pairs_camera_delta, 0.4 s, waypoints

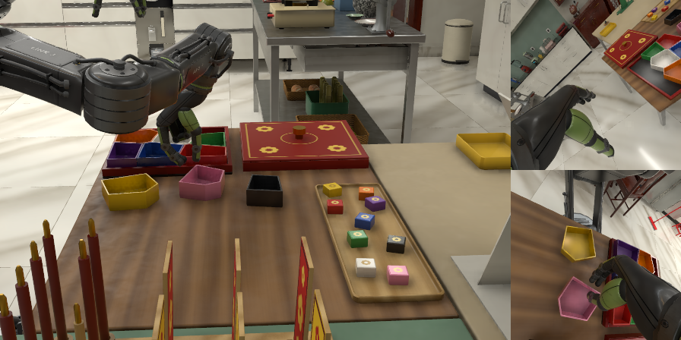R -131 -26 1224, 26 92 28, -93 16 35, 16, tips 14 31 125, 24 62 125, 6 62 125, -10 41 66, -21 39 59. L -355 -407 1630, 1 93 37, -100 -1 4, 96, tips 15 12 123, 21 -106 124, 4 -106 125, -13 -107 122, -28 -104 102. Base. Camera 495, -1 -93 -37

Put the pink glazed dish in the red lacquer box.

R: position x=-3 y=+32 z=+15 rotation rx=-0.1 ry=+0.4 rz=-0.7 thumb thumb_x=+0 thumb_y=+0 thumb_z=+0 index index_x=+0 index_y=+1 index_z=+0 middle middle_x=+0 middle_y=+0 middle_z=+0 ring ring_x=+0 ring_y=+0 ring_z=-1 little little_x=+0 little_y=+0 little_z=-1 | base forward=+0 left=+0 turn_left=+0.0
